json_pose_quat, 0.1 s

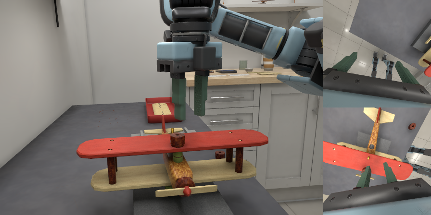R 504 -148 176, 1 0 -100, -97 -24 -1, 36. L 445 169 202, 0 0 -100, 0 -100 0, 110. Base. Camera 713 254 288, -35 -91 -22, -93 36 -3
{"right": {"position": [0.504, -0.148, 0.176], "rotation": [0.001, -0.788, 0.615, -0.006], "gripper": 0.036}, "left": {"position": [0.445, 0.169, 0.202], "rotation": [0.001, 1.000, 0.001, 0.000], "gripper": 0.110}, "base": [0.000, 0.000, 0.000]}

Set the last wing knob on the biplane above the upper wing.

{"right": {"position": [0.460, -0.185, 0.160], "rotation": [-0.002, -0.873, 0.488, -0.004]}}
